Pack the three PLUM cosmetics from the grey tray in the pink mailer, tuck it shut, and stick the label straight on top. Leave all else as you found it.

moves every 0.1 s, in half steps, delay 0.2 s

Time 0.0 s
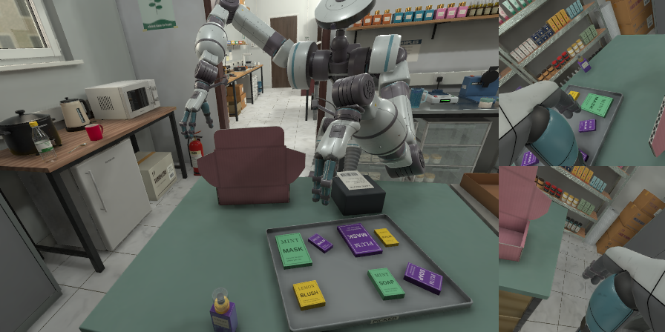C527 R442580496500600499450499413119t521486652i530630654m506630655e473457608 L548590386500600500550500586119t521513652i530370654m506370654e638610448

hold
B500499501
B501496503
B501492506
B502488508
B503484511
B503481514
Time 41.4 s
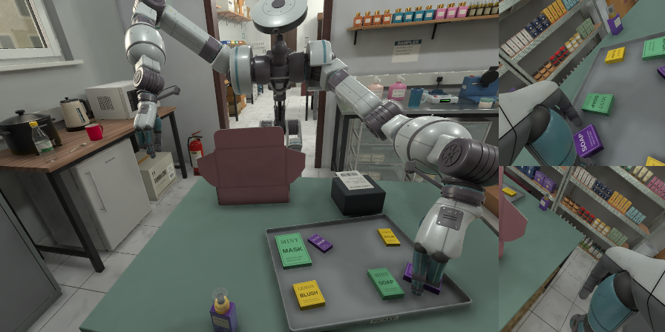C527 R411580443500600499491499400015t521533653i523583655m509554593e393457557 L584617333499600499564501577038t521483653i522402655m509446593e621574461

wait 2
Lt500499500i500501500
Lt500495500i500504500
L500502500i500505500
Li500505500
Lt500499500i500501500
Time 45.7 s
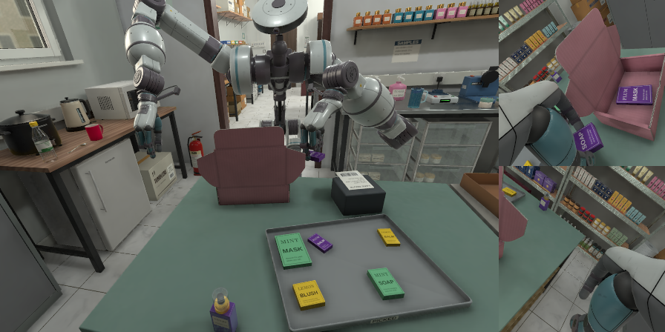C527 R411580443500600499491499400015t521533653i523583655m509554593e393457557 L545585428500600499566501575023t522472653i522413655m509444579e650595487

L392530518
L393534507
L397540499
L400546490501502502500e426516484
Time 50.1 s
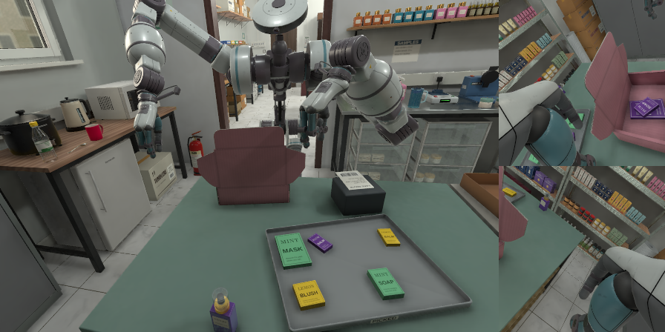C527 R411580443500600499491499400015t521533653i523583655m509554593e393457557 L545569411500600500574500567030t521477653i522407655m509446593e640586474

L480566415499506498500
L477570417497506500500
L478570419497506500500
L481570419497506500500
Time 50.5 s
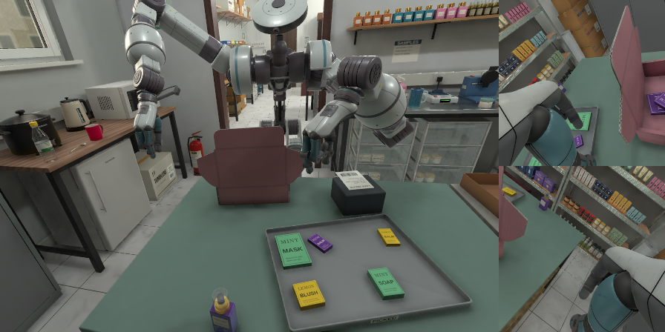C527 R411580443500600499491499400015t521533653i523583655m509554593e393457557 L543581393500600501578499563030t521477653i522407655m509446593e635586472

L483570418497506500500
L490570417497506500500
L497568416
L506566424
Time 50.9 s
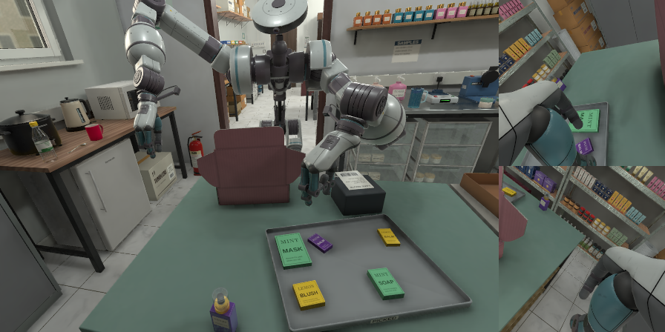C527 R411580443500600499491499400015t521533653i523583655m509554593e393457557 L540595375500600501581499559030t521477653i522407655m509446593e626587469

L509562440
L509550461497500500500
L503534482
L500518494
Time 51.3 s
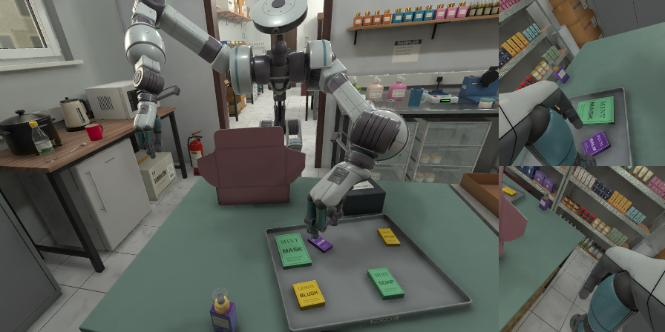C527 R411581443500600499491499400015t521533653i523583655m509554593e393457557 L541608361500600501581499558030t521477653i522407655m509446593e618586466

hold
hold
hold
L500502500
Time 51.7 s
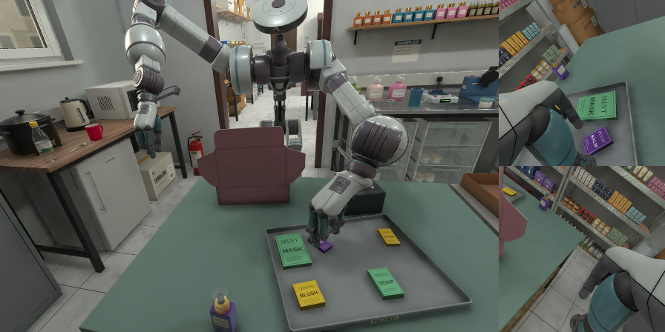C527 R411580443500600499491499400015t521533653i523583655m509554593e393457557 L542611359500600500582500558030t521477653i522407655m509446593e617587466

L498506501
L498510501
L498512501498500501500
L498512501
L498512501
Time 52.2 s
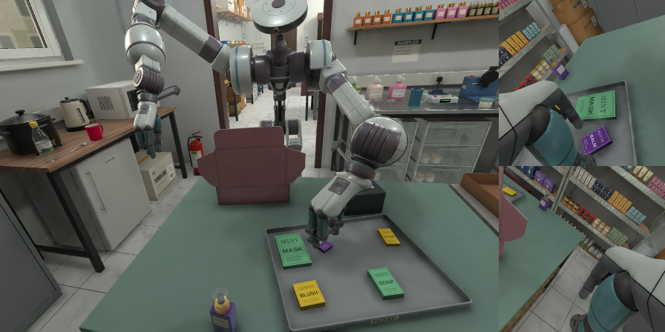C527 R411581443500600499491499400015t521533653i523583655m509554593e393457557 L541612359500600500581500558030t521477653i522407655m509446593e617588466

L498512501
L500512500
L500512500
L500512500
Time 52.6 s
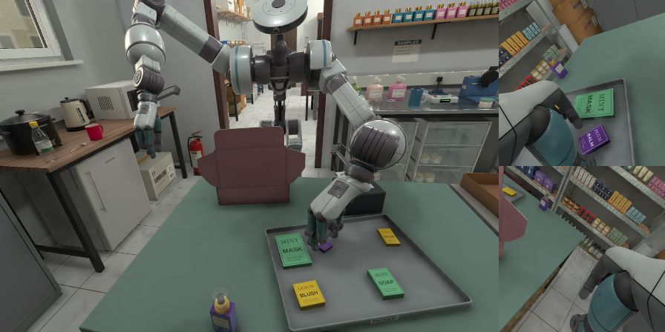C527 R411580443500600499491499400015t521533653i523583655m509554593e393457557 L541615359499600499581501558030t521477653i522407655m509446593e617589467

L500512500
L500512500
L500500500
hold
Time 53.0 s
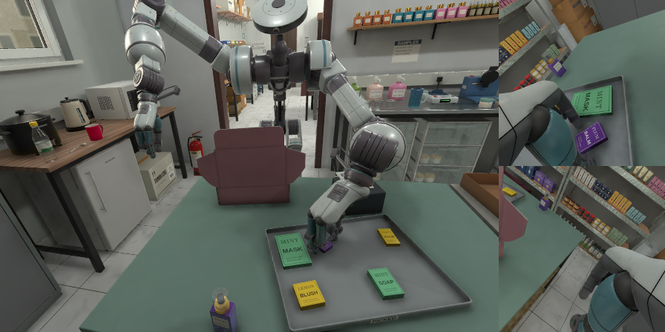C527 R411580443500600499491499400015t521533653i523583655m509554593e393457557 L541617360499600499581501558030t522477653i522407655m509446593e617590468

hold
hold
hold
hold
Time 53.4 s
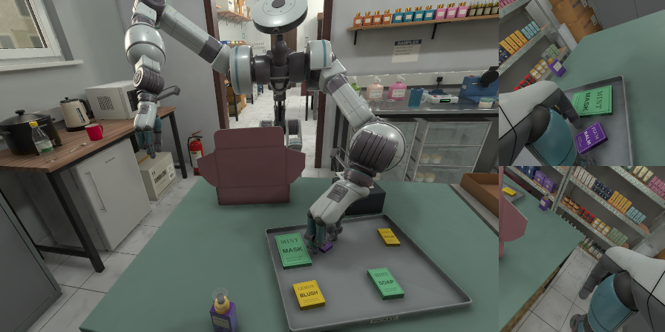C527 R411581443500600499491499400015t521533653i523583655m509554593e393457557 L541617360500600499581501558030t522477653i522407655m509446593e617590468

Lt500499500i500502500
Lt500495500i501505500
L500502500
Li500504500
Lt500499500
Lt500495499i500505499m500500498
Lt500491499i501509499m500501496
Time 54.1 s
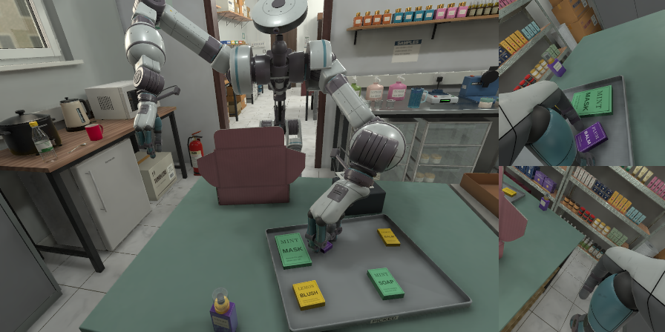C527 R411580443500600499491499400015t521533653i523583655m509554593e393457557 L541617360500600499581501558024t522474653i522412655m509446593e617590468

Lt500491499i501509499
Lt500495499i500505499m500500496
Lt501494499i501505499m500500496
Li501505499m500500496
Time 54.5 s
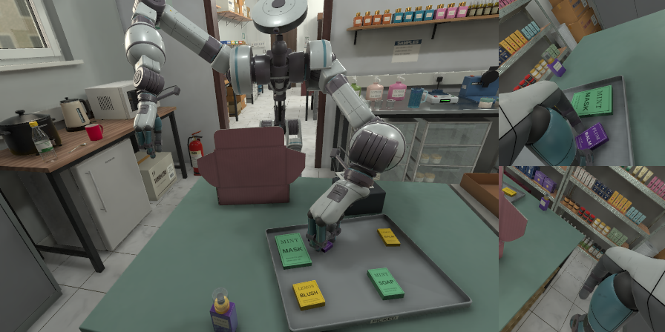C527 R411580443500600499491499400015t521533653i523583655m509554593e393457557 L541617360500600499581501558015t522468653i523418654m509447589e617590468

Lt501492499i501507499m500500496
Lm500500496
Lm500500496
Lt501491498i501508498m500499497
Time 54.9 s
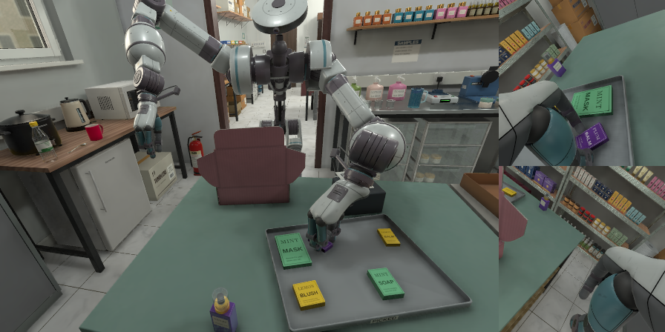C527 R411580443500600499491499400015t521533653i523583655m509554593e393457557 L541617360500600499581501558014t522468653i523419654m509447584e617590468

L500500500m500499498
L500490500
L500474503m500498498
L496444508
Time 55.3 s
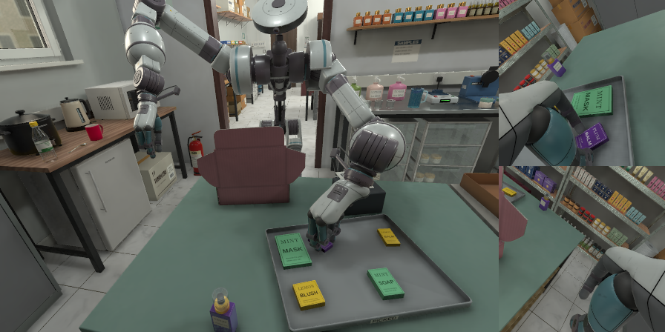C527 R411581443500600499491499400015t521533653i523583655m509554593e393457557 L541617360500600499581501558014t522467653i523419654m509446580e617590468

L494420518
L493404529500502500500
L492402541501504502500
L494402552501506502500
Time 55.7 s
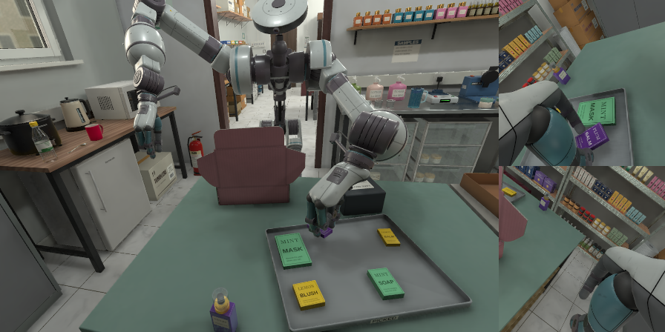C527 R411581443500600499491499400015t521533653i523583655m509554593e393457557 L540605362499600499581501558015t522467653i523419654m509444578e618587466

L499406561503508500500
L507412570502508499500
L512418576502510499500
L516428584503510500500
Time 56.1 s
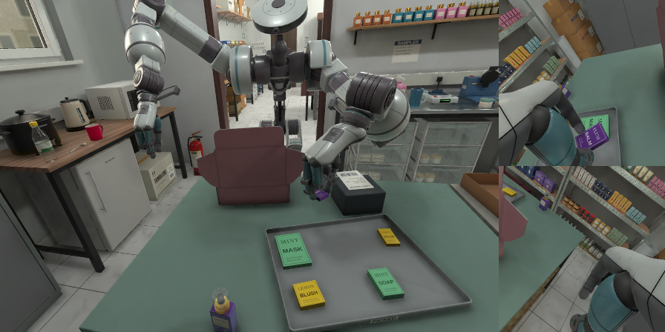C527 R411581443500600499491499400015t521533653i523583655m509554593e393457557 L540584374499600499584501554015t522467653i523419654m509444578e622583465

L517434591503510500500e540490510
L515446598503510500500e541494515
L510456602503512500500
L500472605503512500500
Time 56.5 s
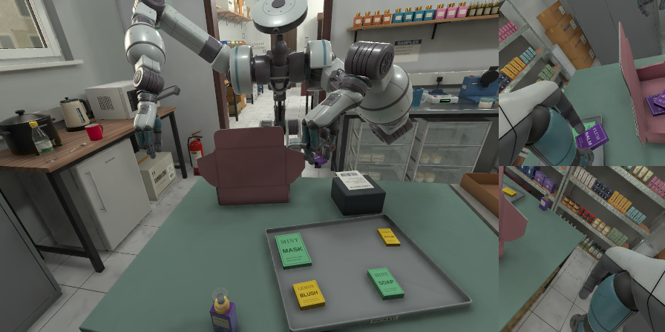C527 R411581443500600499491499400015t521533653i523583655m509554593e393457557 L542571389499600499587501549015t522467653i523419654m509444578e630581467

L484486608504512499500
L465502601504510499500
L446518591503510500500
L429540574503510500500
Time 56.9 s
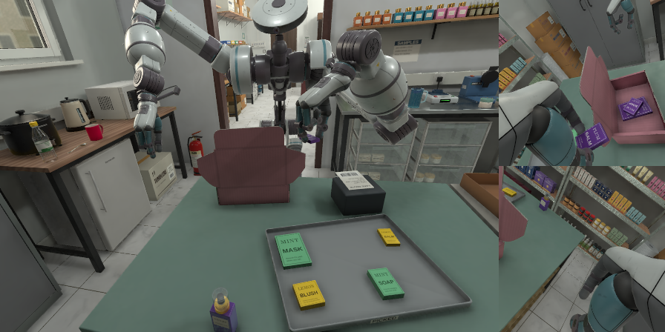C527 R411580443500600499491499400015t521533653i523583655m509554593e393457557 L542564414500600499591501542015t522467653i523419654m509444578e636583471

L417552554503510500500
L412562535503508500500
L412568520503508500500
L414572507
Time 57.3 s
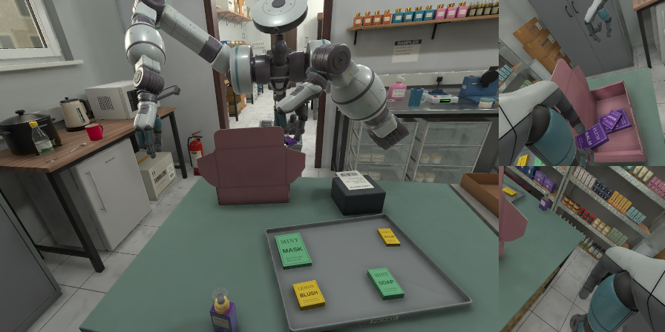C527 R411580443500600499491499400015t521533653i523583655m509554593e393457557 L527573428500600500593500536015t522467653i523419654m509444578e631589472

L418576499500504500500
L424582491498502501500
L430584486
L447580487
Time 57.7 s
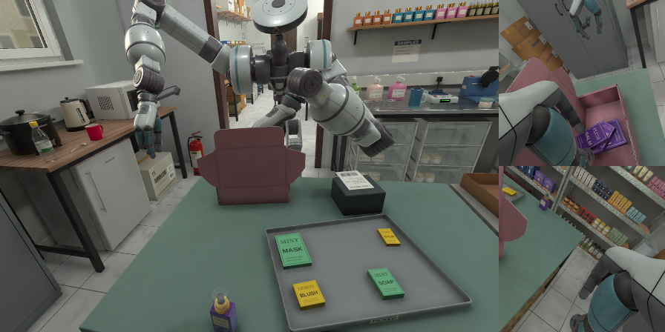C527 R411581443500600499491499400015t521533653i523583655m509554593e393457557 L511586429500600501595499532015t522467653i523419654m509444578e620596472

L466570487
L482554491
L493540498
L499530498
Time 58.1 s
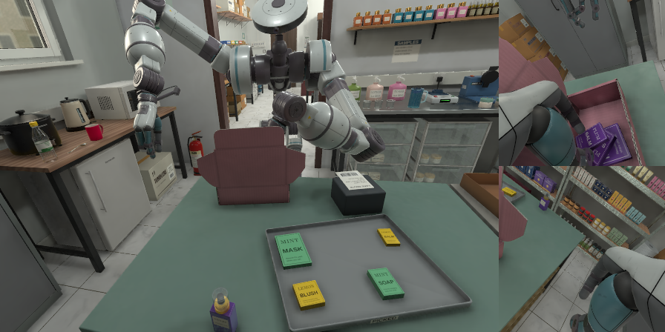C527 R411581443500600499491499400015t521533653i523583655m509554593e393457557 L499604426500600501595500532015t522467653i523419654m509444578e613603475

L502526499t501493499i501507499
L502516499t500498500i500502500
Lt500501500i500500499
L500500500i500499500
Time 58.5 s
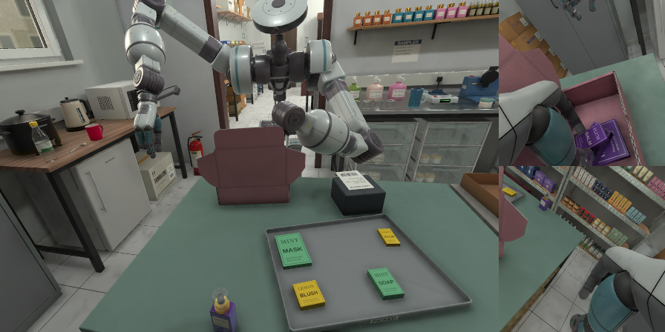C527 R411580443500600499491499400015t521533653i523583655m509554593e393457557 L498610426500600500595500532015t522467653i523419655m509444578e613606478

Lt500501500i500499500
Li500499500
Lt500502500i500498500
Lt500503500i499497500
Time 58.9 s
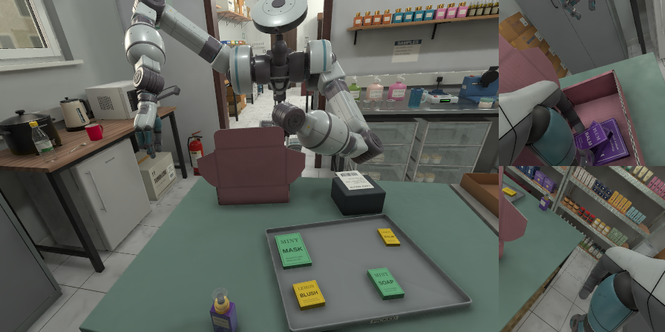C527 R411580443500600499491499400015t521533653i523583655m509554593e393457557 L498610426500600500595500532018t521469653i523417655m509444578e614606478

Li499497500m500501504
Li499497500m500501507
Li500498500m500500507
Lm500500508
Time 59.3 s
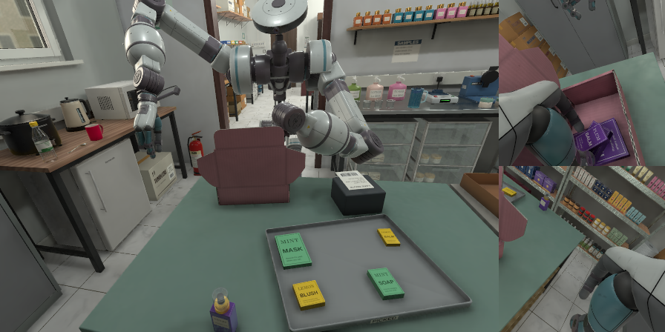C527 R411581443500600499491499400015t521533653i523583655m509554593e393457557 L498610426499600500595500532022t521471653i522414655m509444579e614606478

Li500499500m500500507
Lm500501505
Lm500500502
Lm500500502
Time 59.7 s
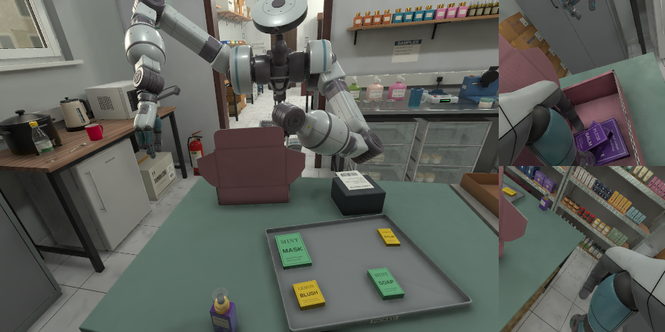C527 R411581443500600499491499400015t521533653i523583655m509554593e393457557 L498610426500600500595500532023t521472653i522412655m509445591e614606478

R500494500e489508509 L500494500
R500482500e476514521 L500482500e497484500
R500468500e467510526 L499466498e496470501
R500456500e467502526 L499454498e497458503
R500448500e471496527 L500448500e498450501
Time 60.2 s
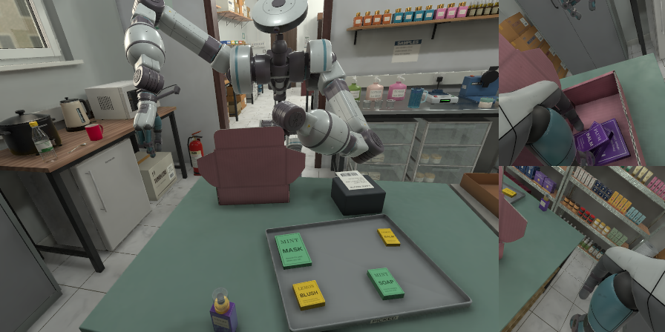C527 R411579443500600499491499400015t521533653i523583655m509554593e391458559 L498609426499600500595500532023t521472653i522411655m509445593e613605478

R500442500498500501500e475492526 L500444500499500498500e499448498
R500448500e480486522 L500448500e498450501
R500454500e483482514 L500452500e500452506
R500456500e485480510 L500456500500500500500e501452507
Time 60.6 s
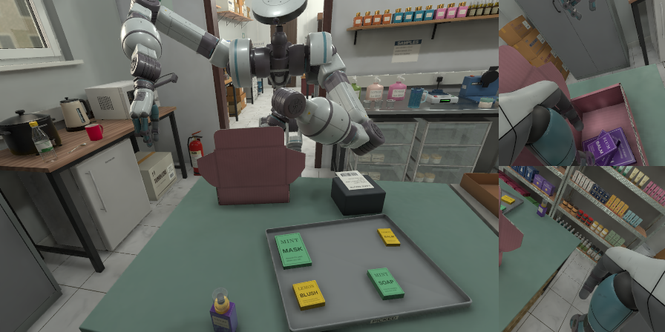C527 R411568443500600499491499400015t521533653i523583655m509554593e385458565 L498598426500600500595500532023t521472653i522411655m509445593e613595478

R500454500499500498500e486478512 L499454498e502450506
R500454500e488476510 L500454500e502448506
R500452500e489474509 L500452500498500501500e502448509
R500454500e491472508 L500452500e502446509
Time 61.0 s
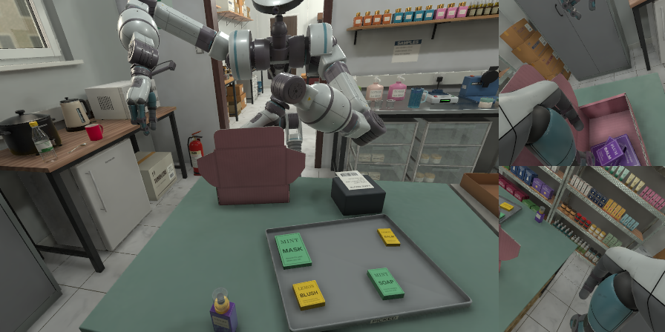C527 R411558443500600498491498400015t521533653i523583655m509554593e382453568 L498587425500600499595501532023t521472653i522411655m509445593e612585479

R500454500e492472506 L500456500e502446509
R500458500e492472506 L502458499e501446510
R500458500e494470505 L502458499e500446513
R498458501e497468505 L500458500e499444514
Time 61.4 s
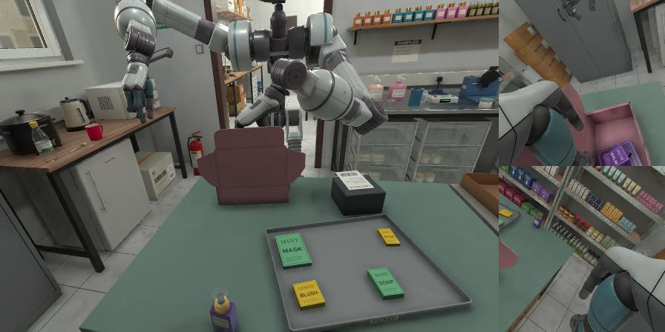C527 R411548443500600498491498400015t521533653i523583655m509554593e380448569 L498577426499600498595501532023t521472653i522411655m509445593e613573480

R500458500e497468505 L498460501e499444514
R501466502e498468501 L500466503e497448518
R500478500e502468496 L500478503502500499500e499452524
R500492500503500500500e502476490 L500492503503500500500e498462525
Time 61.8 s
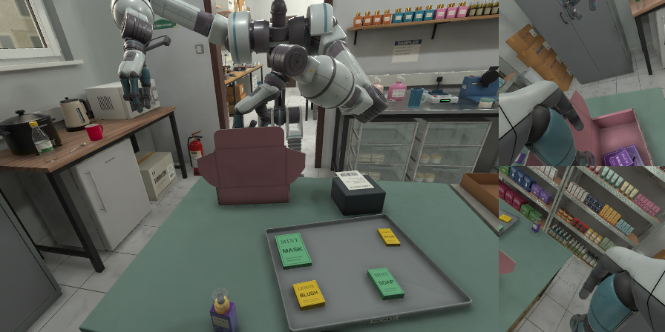C527 R411539443500600498491498400015t521533653i523583655m509554593e379441570 L498568425499600498595501532023t521472653i522411655m509445593e613561483

R500508500e499494490 L500508503503500500500e499486517
L501514502
hold
hold
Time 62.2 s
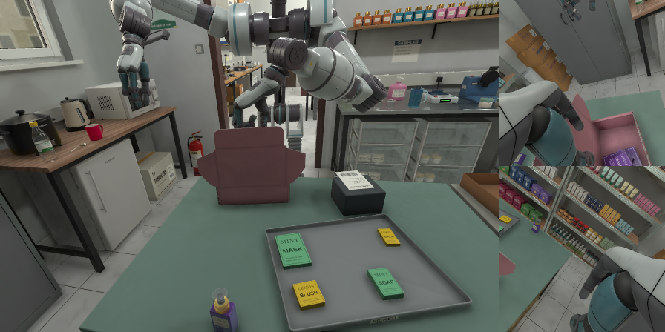C527 R411536443500600499491499400015t521533653i523583655m509554593e379436569 L498565426499600500595501532023t521472653i522411655m509445593e612554487

hold
R500498503
hold
R496498501
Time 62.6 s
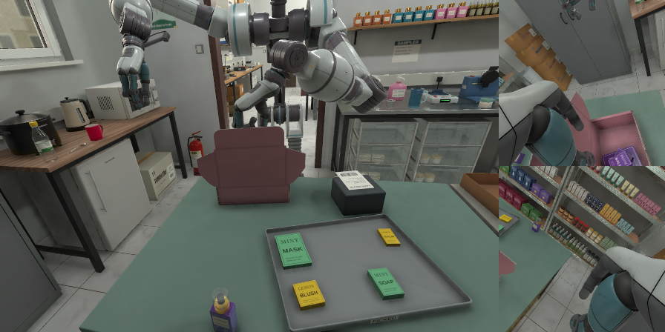C527 R411537443500600499491499400015t521533653i523583655m509554593e379437569 L498567426500600500595500532023t521472653i522411655m509445593e612555487

R490498503500502500500
R484496509
R481494511498504501500
R478496514498506501500
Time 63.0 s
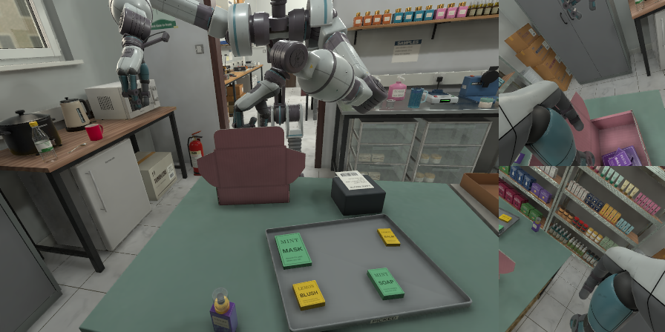C527 R410537443500600499490499400015t521533653i523583655m509554593e378437570 L498567426499600500595500532023t521472653i522411655m509445593e613555487

R475496516498506501500
R471498519498506501500e483526535
R468500522498506501500
R466500521497508500500
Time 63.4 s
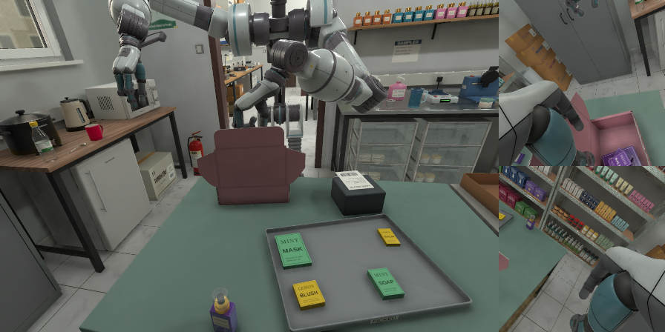C527 R406536446500600498487498401015t521533653i523583655m509554593e377439574 L498567426499600500595501532023t521472653i522411655m509445593e613555487

R465500524497508500500e484534540
R468504524498508501500e482538541
R471508525498508501500e483544538
R474508522497508500500e484546537
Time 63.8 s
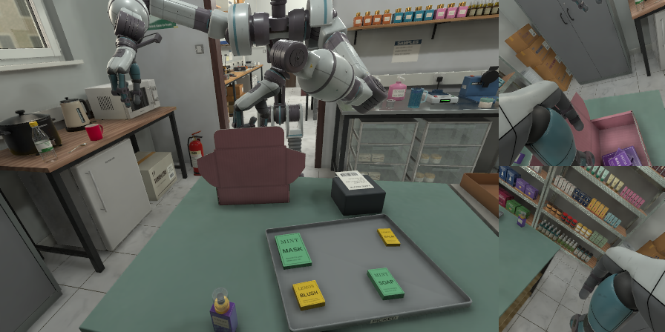C527 R400536450500600497482497402015t521533653i523583655m509554593e373446583 L498567426499600500595501532023t521472653i522411655m509445593e613555487

R477514522499508498500e484552534
R483518520499508498500e485562531
R489518518497508500500e486564530
R493520514499506498500e488566526
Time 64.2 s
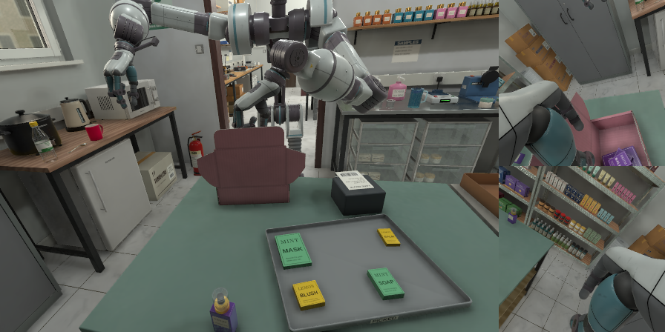C527 R393539455500600495476495403015t521533653i523583655m509554593e369457591 L498567426499600500595500532023t521472653i522411655m509445593e613555488

R499518508497506497500e490570522
R510524505497504497500e492574512
R517520499496504498500e492576506
R522520495496502498500e494578500
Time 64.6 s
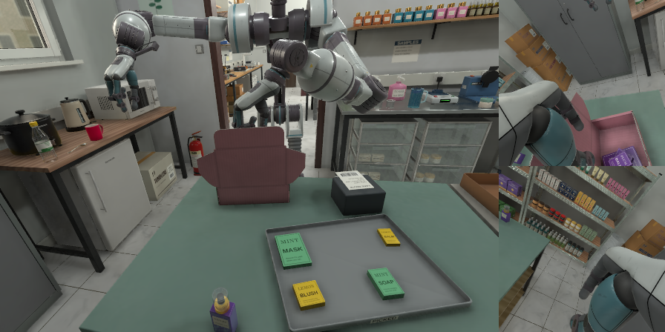C527 R392543458501600493471494405015t521533653i523583655m509554593e366471596 L498567426500600500595500532023t521472653i522411655m509445593e613555487

R531524490497502497500e499584493
R537516482496500498500e501580486
R544514478496500498500e503576479
R552502472494498500500e505570472
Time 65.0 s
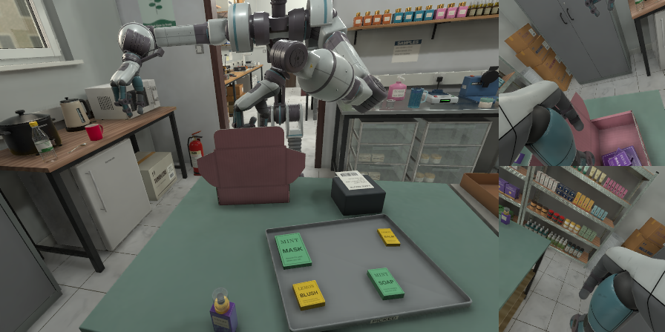C527 R396547457503599490469492405015t521533653i523583655m509554593e366487597 L498567426499600500595501532023t521472653i522411655m509445593e613554487

R559512471496496498500e509578464
R564506467494496500500e512572456
R570496462493494501500e514564451
R578496463491492502500e517560443
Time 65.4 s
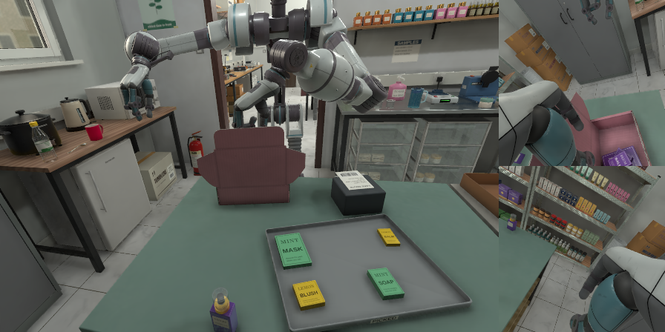C527 R407550452505599487470489405016t521533653i523583655m509554593e367503590 L498567426500600500595500532023t521472653i522411655m509445593e612555487

R584494463491490502500e521558441
R587486463491490505500e522552437
R588478462491488505500e524544435
R587480466491488505500e525538434
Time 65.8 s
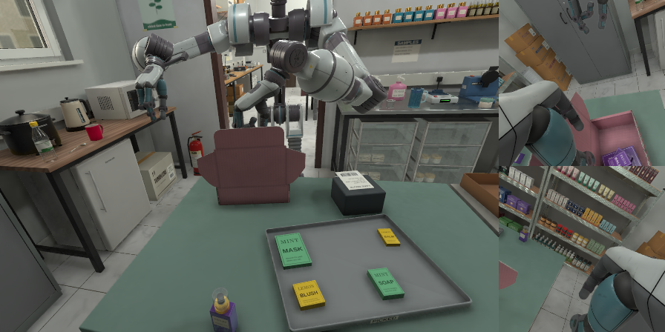C527 R422549444504598482475484404016t521533653i523583655m509554593e370516579 L498567426500600500595500532023t521472653i522411655m509445593e613555487

R583474469490490503500e525532437
R580472471490490503500e526526438
R577470474491490505500e525520440
R573468478491492505500e525514442
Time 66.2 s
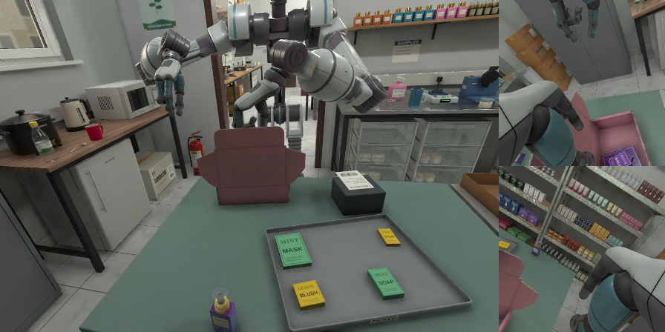C527 R440544436502597476484476404016t521533653i523583655m509554593e376525565 L498567426500600500595500532023t521472653i522411655m509445593e612555487

R568470482491492505500e524512448
R561470482490492503500e521508453
R554472486493492504500e519506458
R548478488493494504500e519506463
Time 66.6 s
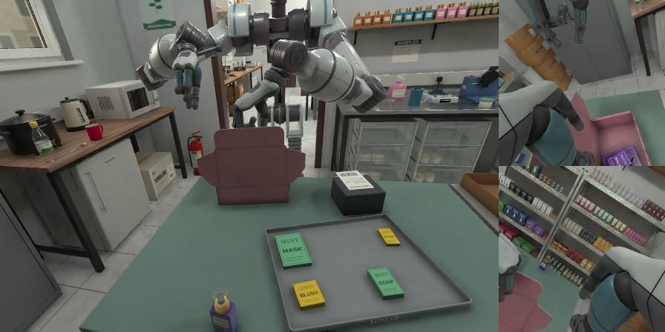C527 R456537431500595470491470405016t521533653i523583655m509554593e381528553 L498567426500600500595500532023t521472653i522411655m509445593e612554487

R542476491493496504500e515502469
R532482494494496502500e513500476
R526488496e509502482
R516490497497498500500
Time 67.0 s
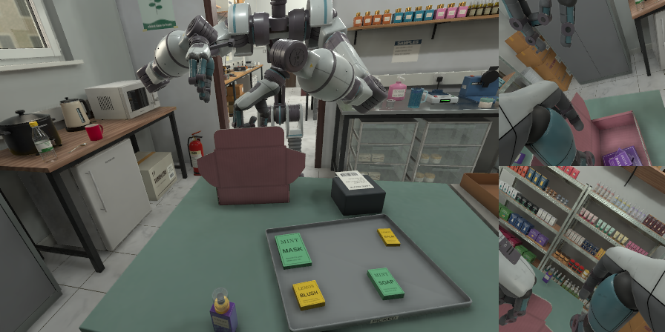C527 R465532428499594465495465407016t521533653i523583655m509554593e385529544 L498566426500600500595501532023t521472653i522411655m509445593e612554487

R509494498
hold
hold
hold
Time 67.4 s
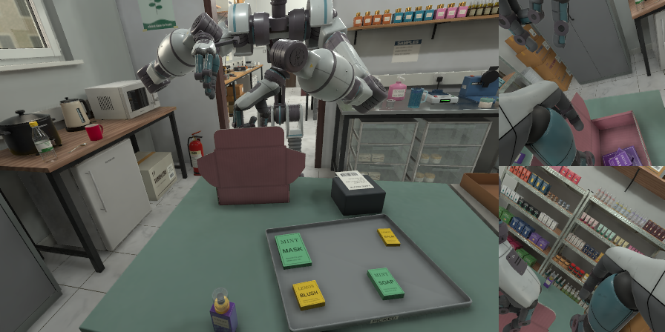C527 R470530427499593462497462407016t521533653i523583655m509554593e387529542 L498566426499600500595501532023t521472653i522411655m509445593e613554487

L511496501t500498500i500502500
L528492502m500500499
L551488501500504500500t501494499i501506499m500500497
L567484498497510500500t500501500i500501500m499500500
L563484497493520504500t500498500i500503500m499500500
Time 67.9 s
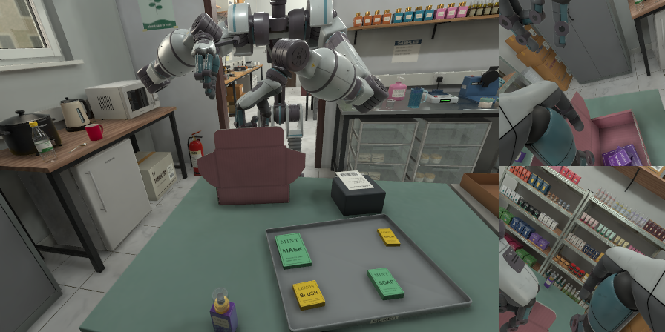C527 R470530427499593462497462407016t521533653i523583655m509554593e387529542 L501566426500600500595501532021t521471653i522413655m509445593e615554488

L551488496490530503500t499502501i499498501m500500502
L541494496487534503500
L536492493487534503500i500499500
L535494492488534502500
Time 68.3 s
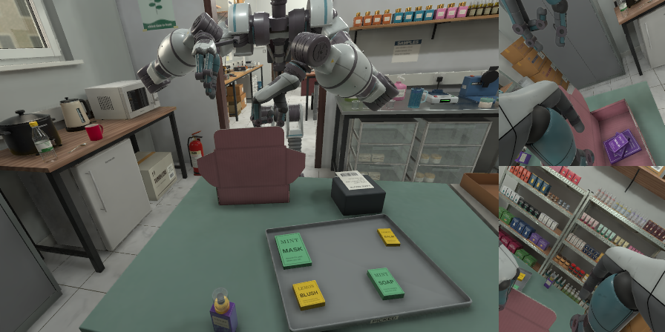C527 R470530427499593462497462407016t521533653i523583655m509554593e387529542 L513563426498600495598503519018t522469653i523415655m508446592e625553490

L533494493488534502500
L533496493488534505500
L533498493488534505500
L533498493487534503500
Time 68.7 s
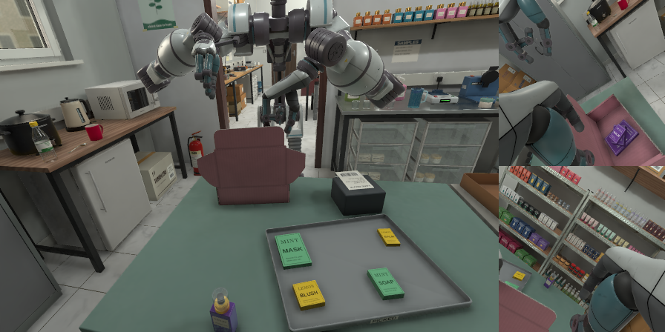C527 R470530427499593462497462407016t521533653i523583655m509554593e387529542 L520561424493599486600506493020t521470654i523414655m509445593e630551491

R502500499 L532498491487534503500
R509504495 L532498491488534502500
R524510488 L532500491488534502500
R546518474 L533500490487534503500
